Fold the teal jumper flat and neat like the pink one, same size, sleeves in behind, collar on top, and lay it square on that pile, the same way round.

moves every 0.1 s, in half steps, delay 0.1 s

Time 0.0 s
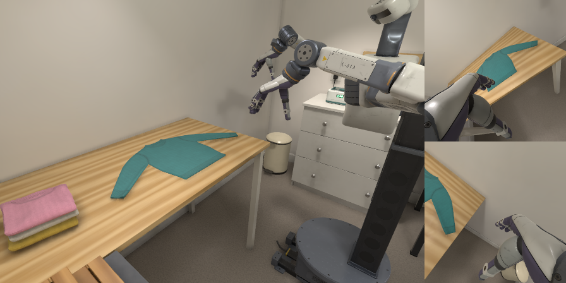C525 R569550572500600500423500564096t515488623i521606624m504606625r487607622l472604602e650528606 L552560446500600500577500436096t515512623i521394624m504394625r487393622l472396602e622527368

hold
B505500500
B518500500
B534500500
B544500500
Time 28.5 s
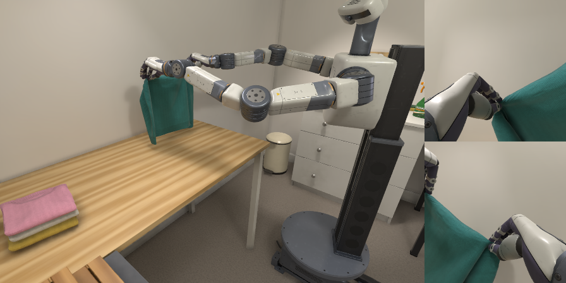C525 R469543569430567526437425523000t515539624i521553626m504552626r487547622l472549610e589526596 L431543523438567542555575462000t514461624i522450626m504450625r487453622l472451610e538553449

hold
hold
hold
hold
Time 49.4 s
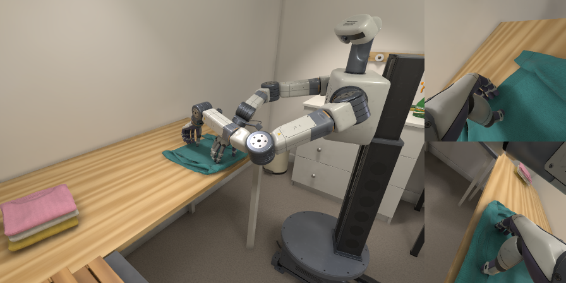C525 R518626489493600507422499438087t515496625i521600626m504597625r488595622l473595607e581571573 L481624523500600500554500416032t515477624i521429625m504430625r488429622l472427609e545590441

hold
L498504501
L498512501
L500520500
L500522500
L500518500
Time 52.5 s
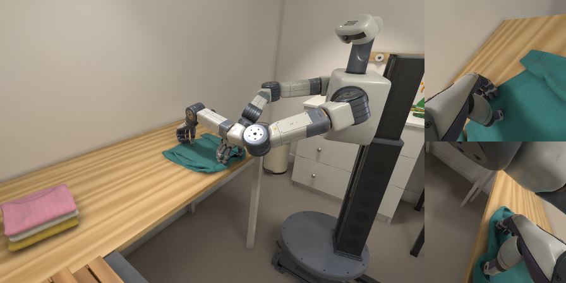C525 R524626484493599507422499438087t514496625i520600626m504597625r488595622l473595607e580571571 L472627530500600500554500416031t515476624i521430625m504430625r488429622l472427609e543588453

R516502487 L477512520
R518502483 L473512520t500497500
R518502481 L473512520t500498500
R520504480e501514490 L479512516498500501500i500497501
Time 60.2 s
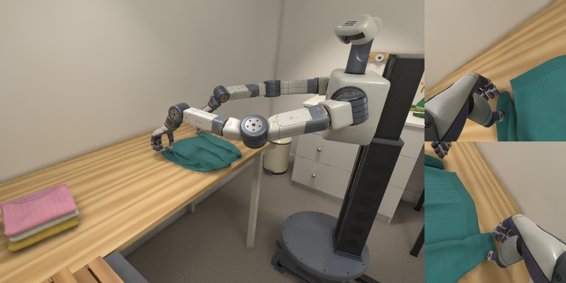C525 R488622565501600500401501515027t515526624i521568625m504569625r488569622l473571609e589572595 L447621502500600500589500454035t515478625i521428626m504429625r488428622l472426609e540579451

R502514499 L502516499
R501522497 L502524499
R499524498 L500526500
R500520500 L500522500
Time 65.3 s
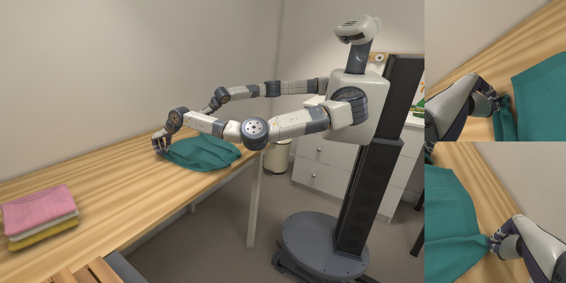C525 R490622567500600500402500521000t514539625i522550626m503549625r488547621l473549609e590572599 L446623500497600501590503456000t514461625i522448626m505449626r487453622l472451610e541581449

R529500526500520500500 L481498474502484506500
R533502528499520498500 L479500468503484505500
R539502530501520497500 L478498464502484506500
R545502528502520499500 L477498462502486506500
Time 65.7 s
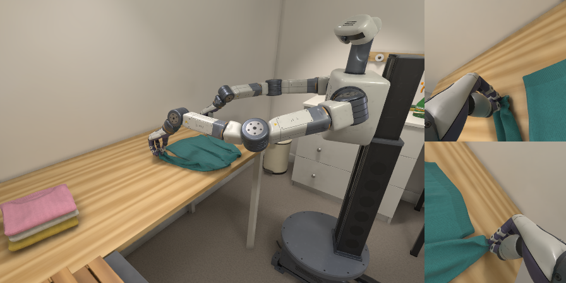C525 R497622573500600500406500535000t514539625i522550626m503549625r488547621l473549609e594572605 L441623494493600502594507467000t514461625i522448626m505449626r487453622l472451610e541581447

R546502530500520500500 L477498462502486506500
R547502531500520500500 L477498462502484506500
R548502528500520500500 L478500464502484506500
R547502524499520498500 L480500463502484506500
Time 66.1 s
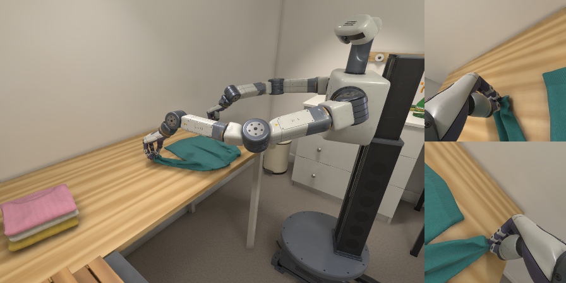C525 R507622579500600500413500548000t514539625i522550626m503549625r488547621l473549609e601572613 L436622485488599502597512478000t514461625i522448626m505449626r487453622l472451610e541581445

R544504523501520497500 L483500463500486507500
R543504522502520499500 L484502465500486507500
R542502520500520500500 L485502467500486507500
R544502519499520498500 L487502466500486507500
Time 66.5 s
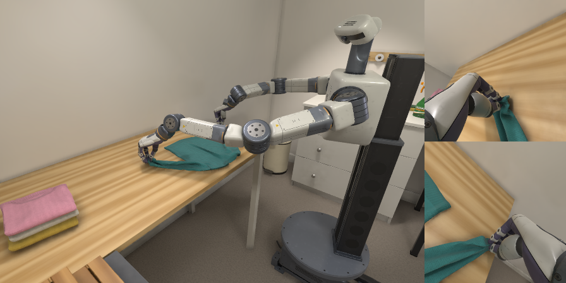C525 R517622584500600500421500561000t514539625i522550626m503549625r488547621l473549609e606572618 L432623478483599501598517489000t514461625i522448626m505448626r487453622l472451610e541581443

R544504516499520498500 L491502465500488507500
R545504513500520500500 L492502462500488507500
R547504512502520499500 L493504461500486507500
R547504512502520499500t506537481 L495504463500486507500
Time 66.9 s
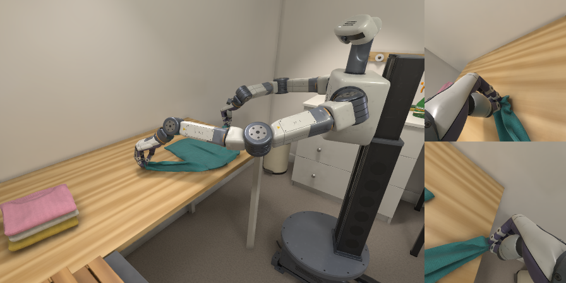C525 R526623588500600500431500572000t513539625i522550626m503549625r488547621l473549609e610573622 L430623469478598499598522498000t514461625i522448626m505448626r487453622l472451610e542583439

R547504512499520498500 L495506463500486507500t506461480
R547504510499520498500e520512513 L497506463499488506500e505502478
R543504507500518500500 L498506465499488506500
R539504505500516500500 L498504468501490504500
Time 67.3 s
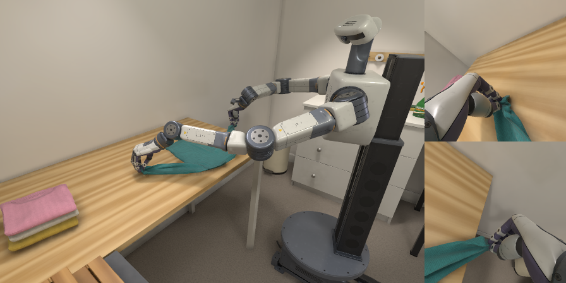C525 R537624590500600500443500582000t513539625i522550626m503549626r488547621l473549609e615575625 L429624461474596497596527508000t514461625i522448626m505448626r487453622l472451610e543584434

R532502505502512499500 L500504474501492504500
R526502502501510497500 L501502480501492504500
R513502501 L501502490
hold
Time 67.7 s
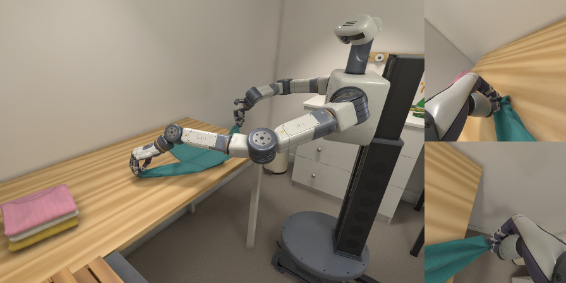C525 R543624591501600500450500587000t513539625i522550626m503549626r488547621l473549609e617576626 L429625456471596495594530514000t514461625i522448626m505448626r487453622l472451610e544585432

hold
hold
hold
R507498496500502500500 L504500495501498497500
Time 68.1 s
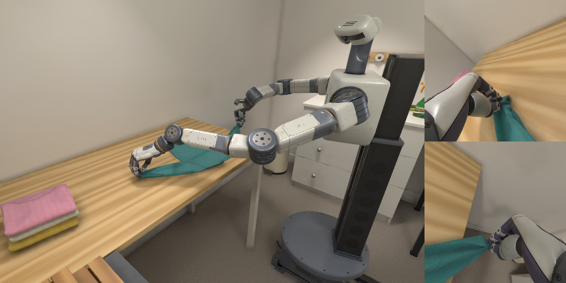C525 R543625591501600500450500587000t513539625i522550626m503549626r488547621l473549609e617576626 L429625456471596495595530514000t514461625i522448626m505448626r487453622l472451610e544585432

R513500494500506500500e498490501 L508500487
R519500490501508502500e497480502 L514500481501496494500
R524500486501510502500e498478504 L516500477503492493500
R528500484500512500500e494474502 L518498476502492492500
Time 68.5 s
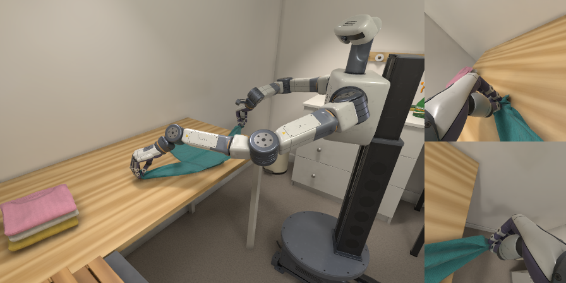C525 R547624589500600501455499589000t513539625i522550626m503549626r488547621l473549609e616572626 L432625453474597495595526518000t514461625i522448626m505448626r487453622l472451610e545585429

R529500483500514500500e493476500 L521498474502492492500
R530498480500514500500e488476496 L523500473502490492500
R531500477499512498500e488474496 L524500475502492492500
R529500478499512498500e491478497 L526500473502492492500
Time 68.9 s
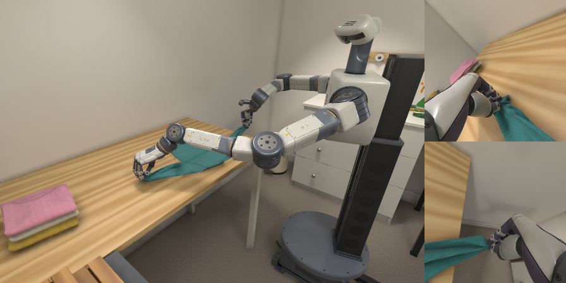C525 R554624585500600500464500593000t513539625i522550626m503549626r488547621l473549609e614567626 L437625447481598495595520524000t514461625i522448626m505448626r487453622l472451610e547585424

R529500478500512500500e489478495 L524498475502492492500
R529502478500512500500e487474494 L524500475502492492500
R529502478500510500500e484474491 L524502475502492492500
R526500481499510498500e483470489 L522502476502494492500
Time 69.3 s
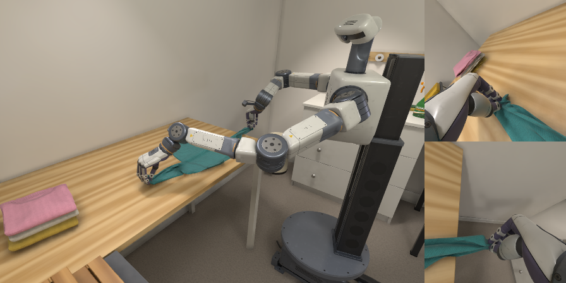C525 R560625580499600500472500596000t513539625i522550626m503549626r488547621l473549609e611562624 L443625442487599496594514530000t514461625i522448626m505448626r487453622l472451610e549585418

R521500481499510498500e485472488 L520500480503494493500e508496480
R519500485500508500500e486480490 L518500483
R514500488500506500500e488488493 L514498488501496497500
R508502494e495496496
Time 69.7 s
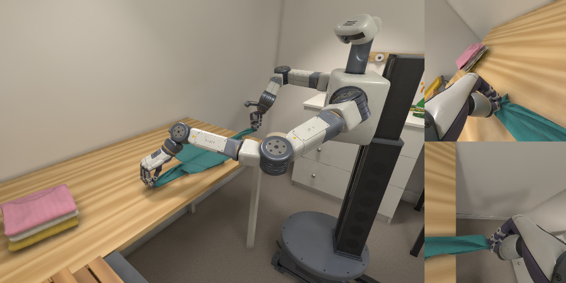C525 R564625577499600500478500598000t513539625i522550626m503549626r488547621l473549609e608557622 L447625438490599497594510533000t514461625i522448626m505448626r487453622l472451610e551584415

Re500494500 L501502497
hold
L500500500
hold
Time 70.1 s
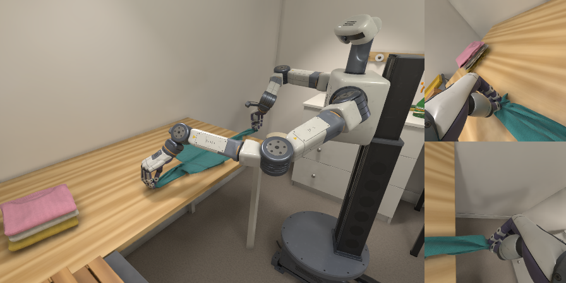C525 R564625577499600500478500598000t513539625i522550626m503549626r488547621l473549609e608557622 L447625438491600496594510534000t514461625i522448626m505448626r487453622l472451610e551584414

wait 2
Lt505468485i497517493m500506497r499495501l499496501
Lt502499499i500490502m499483502r498474505l495479503
Lt501537501i499461502m499459502r498455503l497456498
Lt501551499i499450500m500455500r499456499l502457494
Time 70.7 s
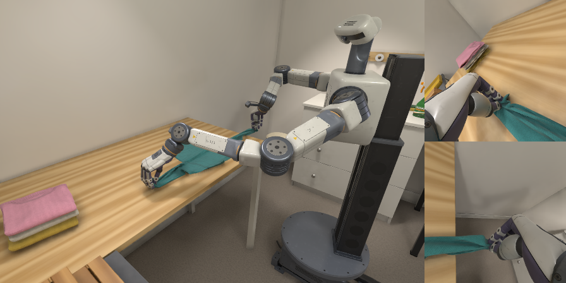C525 R564625577499600500478500598000t513539625i522550626m503549626r488547621l473549609e608557622 L447625438491599496594510534002t514459625i525446627m504439627r486437626l468438612e551584415

Lt501546497i499461498r502473497l504471492
Li497477495m500483497r503487497l503488495
Lt500507498i497491497r502491497l501493496
Lm500496499l501496498
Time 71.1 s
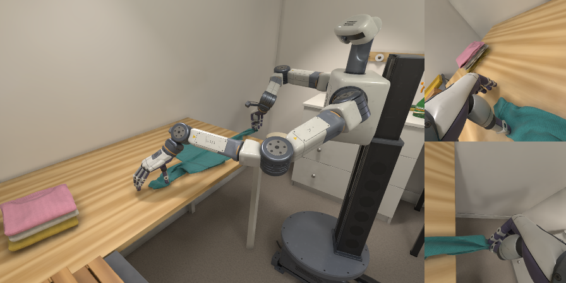C525 R564625577499600500478500598000t513539625i522550626m503549626r488547621l473549609e608557622 L447625438491599496594510534096t516510623i522398626m504398626r487400623l471400605e551584415

Lr500496499
hold
hold
hold
hold
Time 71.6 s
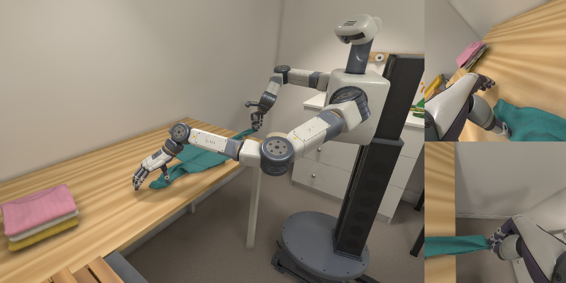C525 R564625577499600500478500598000t513539625i522550626m503549626r488547621l473549609e608557622 L447625438491599496594510534096t515511623i521396624m504396625r488395622l472397603e551584415

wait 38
L500498500
hold
L500496500
L500488500
L500474500
L505462504
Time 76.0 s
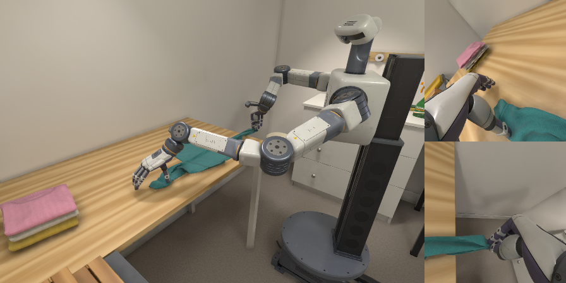C525 R564625577500600500478500598000t513539625i522550626m503549626r488547621l473549609e608557622 L447623438491600496594510534096t515511623i521396624m504396625r488395622l472397603e551583414

L511452509501496497500
L527450526503494493500
L548454547503494493500
L561468556501492494500
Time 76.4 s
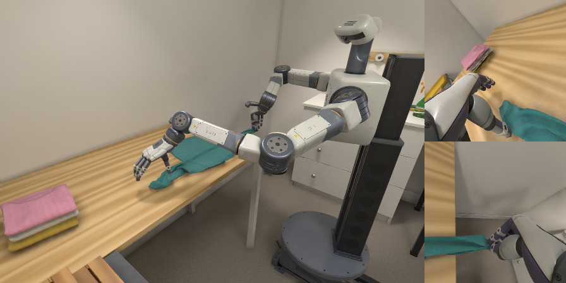C525 R564625577500600500478500598000t513539625i522550626m503549626r488547621l473549609e608557622 L451613442493600498593507537096t515511623i521396624m504396625r488395622l472397603e550581413

L564486556502490496500
L564498556502488496500
L564504556502488496500
L566504560502488496500e498510508
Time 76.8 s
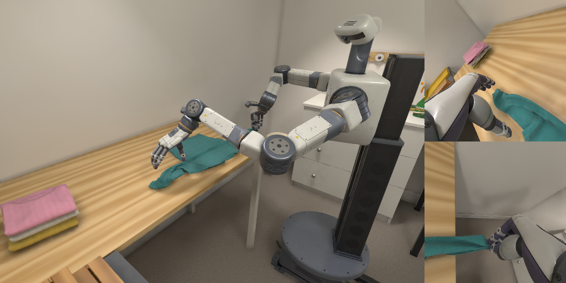C525 R564625577500600500478500598000t513539625i522550626m503549626r488547621l473549609e608557622 L465610454496600498590504544096t515511623i521396624m504396625r488395622l472397603e551584413

L569502560501488497500
L569502560501488497500
L570504562502488496500
L567506561501488494500
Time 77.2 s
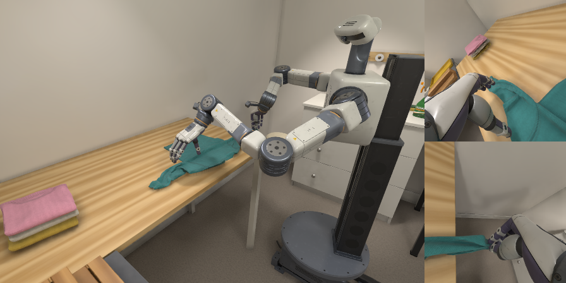C525 R564625577499600500478500598000t513539625i522550626m503549626r488547621l473549609e608557622 L480610467497600499585503552096t515511623i521396624m504396625r488395622l472397603e551587417

L566504560501488494500
L566506560501488497500e488502532
L563506559502490499500e479462516
L559514557502490499500e474440512
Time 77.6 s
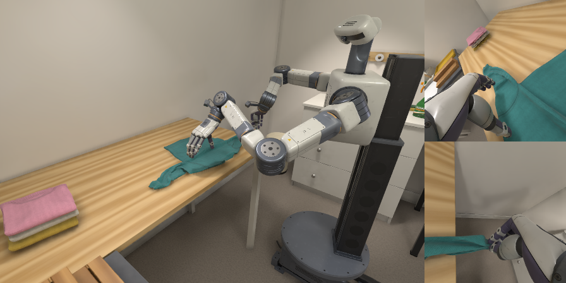C525 R564625577500600500478500598000t513539625i522550626m503549626r488547621l473549609e608557622 L494611480499600500581501559096t515511623i521396624m504396625r488395622l472397603e548586423

L556526552499488498500e474442519
L554538548499490498500e480462528
L548542543499492498500e485480532
L540540538502492499500e489494531
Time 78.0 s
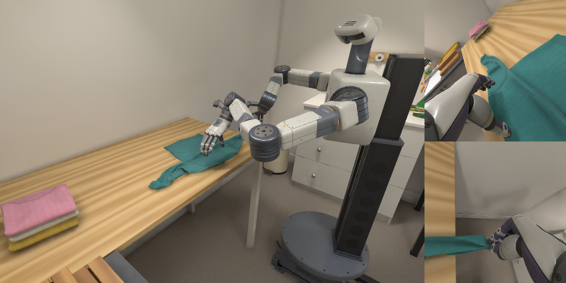C525 R564625577500600500478500598000t513539625i522550626m503549626r488547621l473549609e608557622 L506617491499600499576501565096t515511623i521396624m504396625r488395622l472397603e543577428

L532532529502494499500e492496527
L519522518e496502519
L507510507e498500508
L501502502500500500500
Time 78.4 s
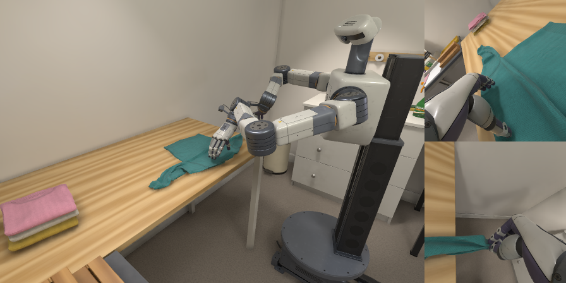C525 R564625577499600500478500598000t513539625i522550626m503549626r488547621l473549609e608557622 L512623497499600500573501568096t515511623i521396624m504396625r488395622l472397603e542577432

hold
hold
L500504500
L500514500
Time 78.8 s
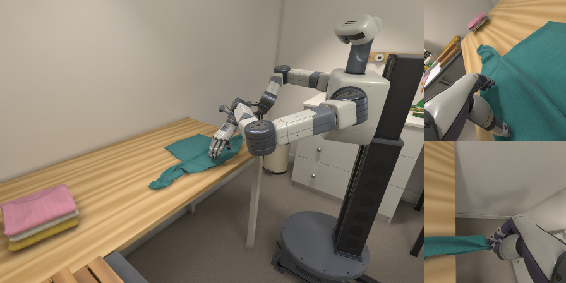C525 R564625577499600500478500598000t513539625i522550626m503549626r488547621l473549609e608557622 L512624497499600500573501568096t515511623i521396624m504396625r488395622l472397603e542577432

L500518500
L500516500
L500512500
L500508500
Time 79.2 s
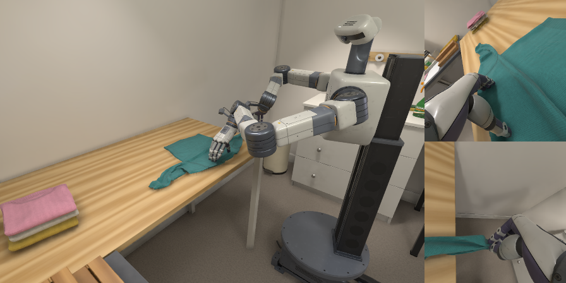C525 R564625577499600500478500598000t513539625i522550626m503549626r488547621l473549609e608557622 L512627497499600500573501568096t515511623i521396624m504395625r488395622l472397603e542578432

hold
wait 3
R496500501500498500500 L505504497
R492500503500496500500e499484498 L509504492e500490493
R487500506500492500500e499476498 L512504489e499486488
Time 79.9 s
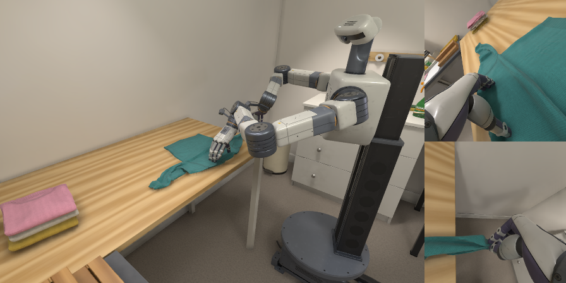C525 R564625577499600500477500597000t513539625i522550626m503549626r488547621l473549609e608555622 L512627497499600499573501568096t515511623i521396624m504395625r488395622l472397603e542578432

R484500508500490500500e500478500 L516504485t500499500m499501501e500486486
R482500509500490500500 L519504482m499502501e502488484
R479498509500490500500 L521504481e502486482
R479500509500488500500 L521504481e502484482
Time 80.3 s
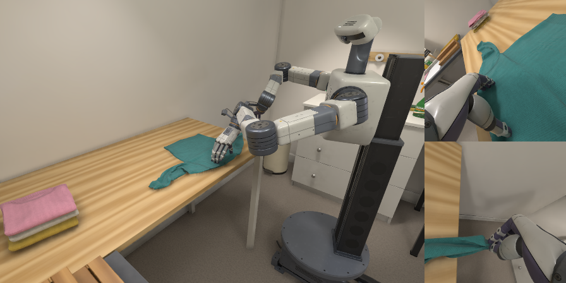C525 R560625579500600500470500595000t513539625i522550626m503549626r488547621l473549609e609552622 L516627494499600499573501568096t516510623i521396624m504394625r488395622l472397603e542574428

R481500510502488499500 L521504481t499499499e503490483
R482500509500490500500 L519504482e503490486
R483500507500490500500 L519504485t499497500m499502500e501484487
R486500504500492500500 L514504488t499497501e501484490
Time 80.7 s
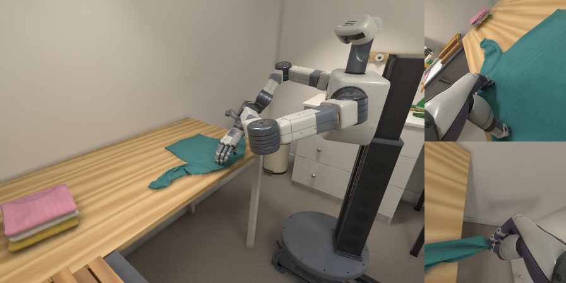C525 R556625581500600500463500593000t513539625i522550626m503549626r488547621l473549609e610552623 L520627490498600499574502568096t515509622i521396624m504395625r488395622l472397603e543571425

R491500504500494500500 L511504491m499502500e502490492
L507504493t500498501m499502501e501494494
hold
hold
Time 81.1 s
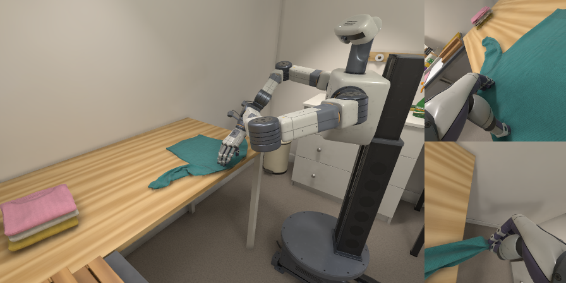C525 R555625581500600500459500591000t513539625i522550626m503549626r488547621l473549609e610551623 L522627489498600500573501568096t515507624i521396624m504396625r488395622l472397603e543570424

R497500499
hold
hold
R500500500
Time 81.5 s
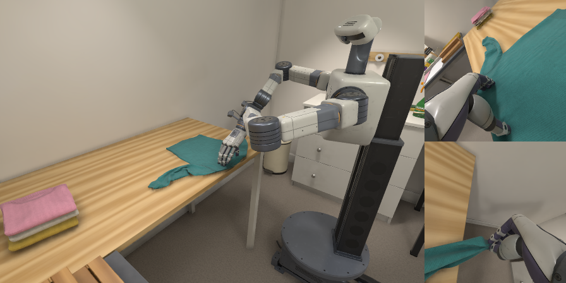C525 R554625581500600500459500591000t513539625i522550626m503549626r488547621l473549609e610551623 L522627489499600500573501568096t516507624i521396624m504396625r488395622l472397603e543570424

hold
hold
Lm499502500
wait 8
Lm500501501
hold
L501494497t499485502i500515501m500513500r500511500l500509504
L499478498t499485501m500512500e497474499
L495462496i500513500m500511499r500511500e496452498
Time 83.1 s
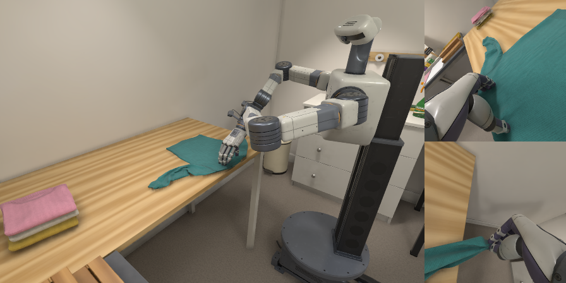C525 R554625581500600500459500591000t513539625i522550626m503549626r488547621l473549609e610551623 L522625488499600499573501568074t515496625i521408626m504406625r488404622l472404606e543567424

L490454492500502500500t500493499i500511500m500512500r500511500l501508503e499444491
L478456486499504498500t500487499i500512500m500512500r500511500l501519502e502444482
L460458476499508498500t500486500i500512500m500512500r500511500e510444472
L441464465502510499500t500489500i500512500m500512500r500512500l500512500e516460463
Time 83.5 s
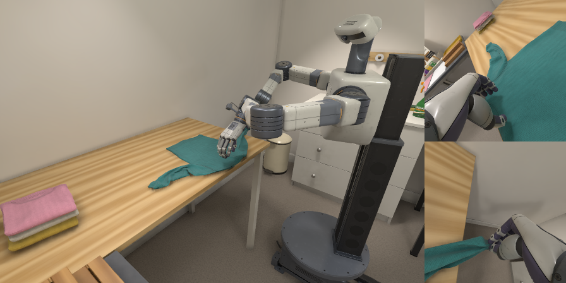C525 R554625581500600500459500591000t513539625i522550626m503549626r488547621l473549609e610551623 L517615485500600499576501565047t515482624i521422625m504420625r488417622l473422609e543555421

L425468459502510499500t500498500i500505500m500507500r500512500l500505500e520474458
L416474453500510500500t500498500i500504500m500505500r500505500
L412480450500510500500t501496499i500504499r500504500
L415482451500510500500t502482496i500510498m500504499
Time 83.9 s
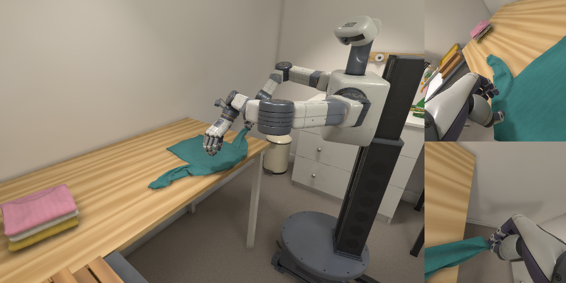C525 R554625581500600500459500591000t513539625i522550626m503549626r488547621l473549609e610552623 L499610475501600500580499559034t515477624i521430625m504428625r488427622l473427609e548552412

L420490452500510500500t500496499i500503499m500502499
L424494454500512500500t499504501i500497501m500501500
L429496454500514500500
L430498453501514502500
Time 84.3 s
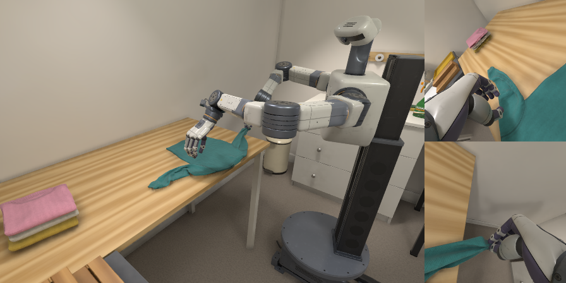C525 R554625581500600500459500591000t513539625i522550626m503549626r488547621l473549609e610552623 L483608465502600500585499552030t515475624i521431625m504430625r488429622l473427609e550552409

L430498453499514503500
L432500452499514503500
L429500451501514502500
L433498453500512500500
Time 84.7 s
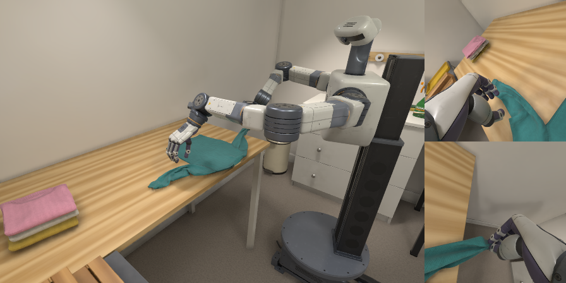C525 R554625581500600500459500591000t513539625i522550626m503549626r488547621l473549609e610552623 L467607454501600500591499542032t515476624i521430625m504430625r488429622l473427609e550554407

L440498456500512500500e494498509
L449500462501510502500e494494509
L461502470499508503500e494498509
L475502481e496506505
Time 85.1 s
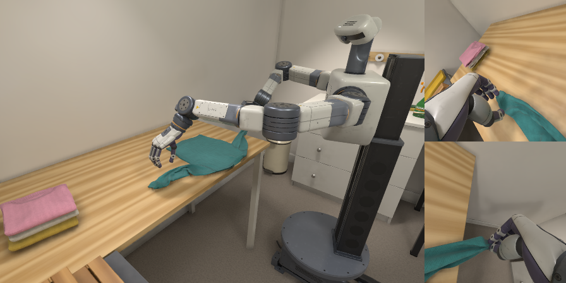C525 R554625581500600500459500591000t513539625i522550626m503549626r488547621l473549609e610552623 L456607446501600500594499535032t515476624i521430625m504430625r488429622l473427609e549554409

L487500492
hold
L500500500500500500500
hold
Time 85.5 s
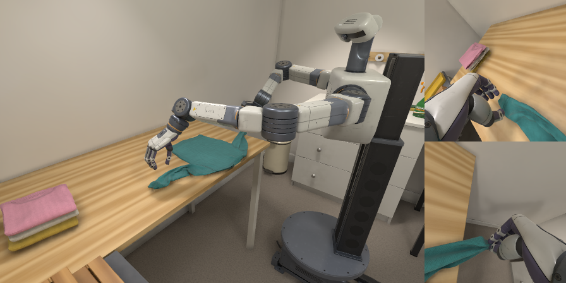C525 R554625581500600500459500591000t513539625i522550626m503549626r488547621l473549609e610551623 L455607445501600500594499535032t515476624i521430626m504430625r488429622l473427609e549554410

hold
L492528488501490502500
L485556477501480502500
L480572473500474500500
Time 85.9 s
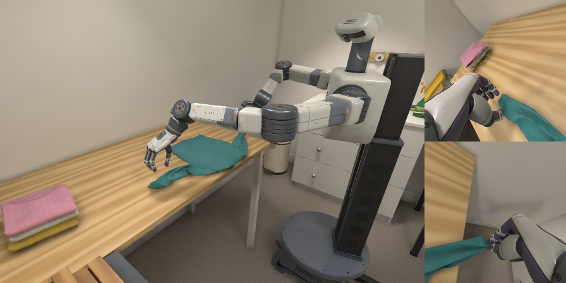C525 R555625581500600500459500591000t513539625i522550626m503549626r488547621l473549609e610551623 L453613442500600500591500542032t515476624i521430626m504430625r488429622l473427609e548557411

L481564474500476500500
L489538483501484502500
hold
L500500500498500501500
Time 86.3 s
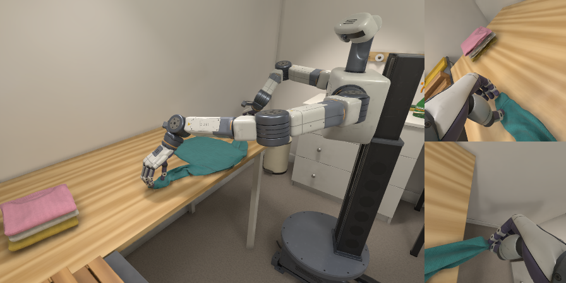C525 R554625581500600500459500591000t513539625i522550626m503549626r488547621l473549609e610551623 L450622438500600501585500552032t515476624i521430626m504430625r488429622l473427609e546561415

hold
hold
L500512500
L500522500
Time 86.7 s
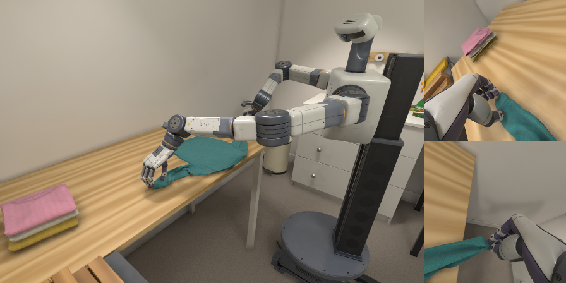C525 R554625581500600500459500591000t513539625i522550626m503549626r488547621l473549609e610551623 L450623438500600500585500552032t515476624i521430626m504430625r488429622l473427609e546561415

L500524500
L500522500
L500516500
L500510500
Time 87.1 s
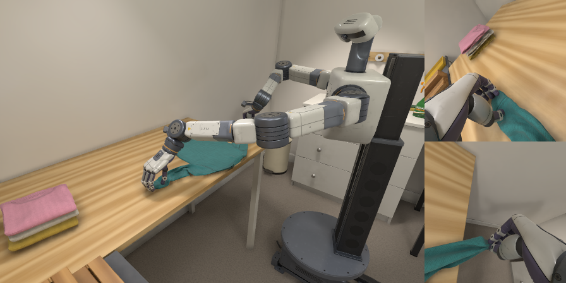C525 R555625581500600500459500591000t513539625i522550626m503549626r488547621l473549609e610551623 L450627439499600500585501552032t515476624i521430625m504430625r488429622l473427609e546563416

L500510500
L500508500t501501500
hold
hold
Li501499500
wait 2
Lt501496500i500504500m500505500r500506500l500505500
L504508502
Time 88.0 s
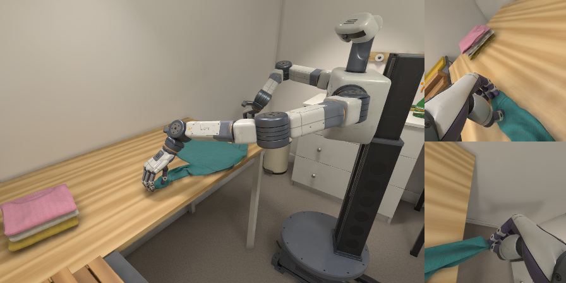C525 R555625581500600500459500591000t513539625i522550626m503549626r488547621l473549609e610551623 L450627439499600500585501552031t515476624i521430625m504431625r488430622l473428609e546563416

L505508504i500504500m500505500r500506500l500505500
L508506504t500496500i500504500m500505500r500506500l500505500
L508506504i500504500m500505500r500506500l500505500
L508508504t500497500i500504500m500505500r500506500l500505500
